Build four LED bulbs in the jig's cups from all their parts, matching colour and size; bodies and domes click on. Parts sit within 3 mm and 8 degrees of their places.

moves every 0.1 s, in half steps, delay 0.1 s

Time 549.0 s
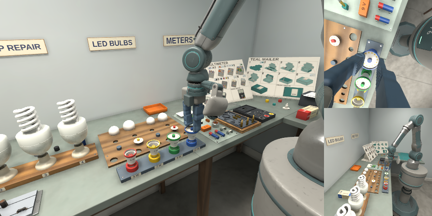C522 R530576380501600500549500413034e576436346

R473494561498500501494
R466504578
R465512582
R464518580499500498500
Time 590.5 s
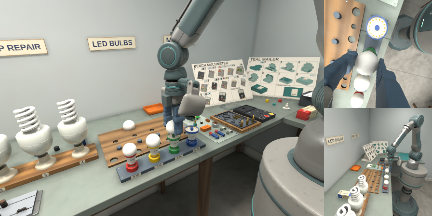C522 R512572369503600495548495413052e567439344

R504518499
R502510499
hold
R502498499501500502508
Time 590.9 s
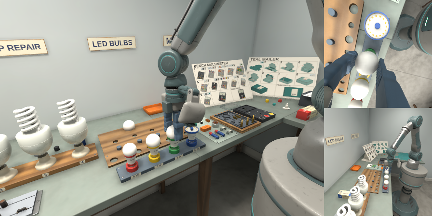C522 R512578369503600495548494413052e564440345

hold
R502498499500500500500
hold
hold
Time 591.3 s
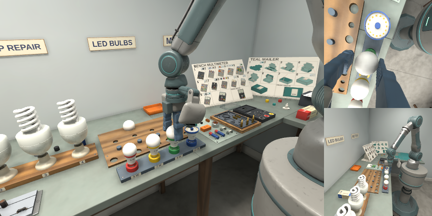C522 R512578369502600496548495413061e564440345

R504494499
R504490499
R504478499
R501464502
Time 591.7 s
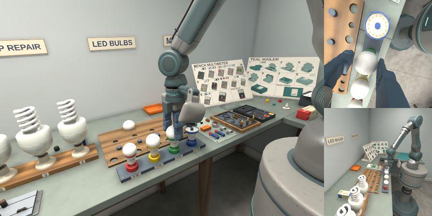C522 R512577369502600495548495413060e565440345

R493448517503500501500
R485444532506500505500
R483468534508500504500
R487498527
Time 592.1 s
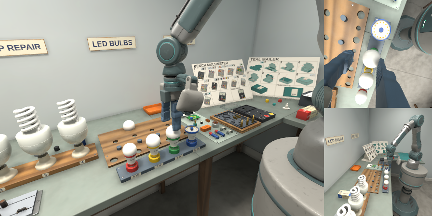C522 R510568373501600497548497413060e570438343

R492510515503500501500
R499510504
R506510498
R507516496
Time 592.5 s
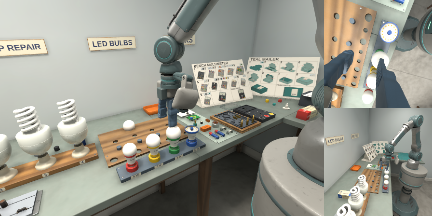C522 R508568377500600500548500413060e568438344

R507522496
R507526496
R508528498
hold
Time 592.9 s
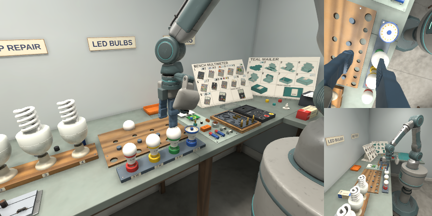C522 R508568377499600500548501413060e568438345

hold
R503510497
R502496499
R495486506
